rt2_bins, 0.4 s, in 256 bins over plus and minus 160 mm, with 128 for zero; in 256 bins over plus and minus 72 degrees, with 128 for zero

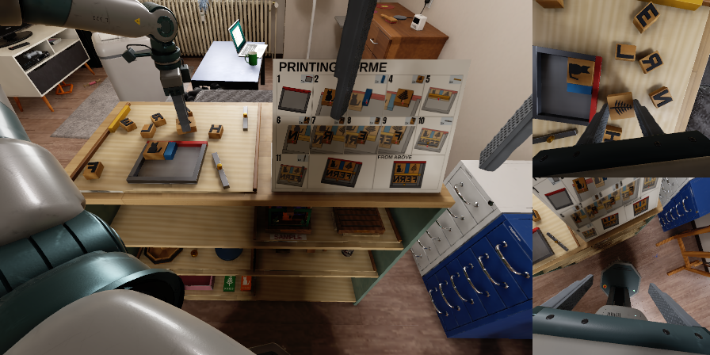R 360 43 333, 0 0 -100, 0 -100 0, 128. L 498 599 51, 0 0 -100, 63 77 0, 55. Base. Camera 121 48 470, 56 38 -73, 56 -83 0

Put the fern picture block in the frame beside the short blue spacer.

0 128 128 128 128 128 128 0 95 97 143 128 128 112 153 128 128 128
